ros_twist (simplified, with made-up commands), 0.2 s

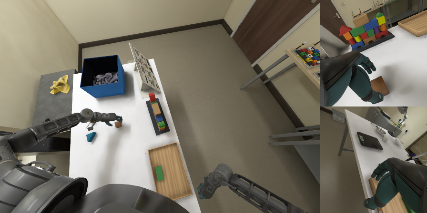R 88 -301 113, 1 0 -100, -98 17 -1, 60, tips 15 9 125, 23 84 125, 6 85 125, -10 40 65. L 285 402 71, -14 -14 -98, -65 76 -2, 61, tips 14 -9 124, 24 -85 125, 7 -85 126, -10 -40 66. Base. Head 17 69. Camera 214 17 902, 35 11 -93, 30 -95 0

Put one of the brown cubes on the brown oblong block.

right_twist: {linear: {x: 0.000, y: 0.000, z: 0.000}, angular: {x: 0.00, y: 0.00, z: 0.00}}
right_gripper: {position: 0.060}
right_thumb: {thumb_x: 0.000, thumb_y: 0.000, thumb_z: 0.000}
right_index: {index_x: 0.000, index_y: 0.000, index_z: 0.000}
right_middle: {middle_x: 0.000, middle_y: 0.000, middle_z: 0.000}
right_ring: {ring_x: 0.000, ring_y: 0.000, ring_z: 0.000}
left_twist: {linear: {x: 0.000, y: 0.002, z: -0.011}, angular: {x: 0.00, y: 0.00, z: 0.00}}
left_gripper: {position: 0.061}
left_thumb: {thumb_x: 0.000, thumb_y: 0.000, thumb_z: 0.000}
left_index: {index_x: 0.000, index_y: 0.000, index_z: 0.000}
left_middle: {middle_x: 0.000, middle_y: 0.000, middle_z: 0.000}
left_ring: {ring_x: 0.000, ring_y: 0.000, ring_z: 0.000}
cmd_vel: {linear: {x: 0.000, y: 0.000}, angular: {z: 0.00}}
head: {pan: 0.00, tilt: 0.00}
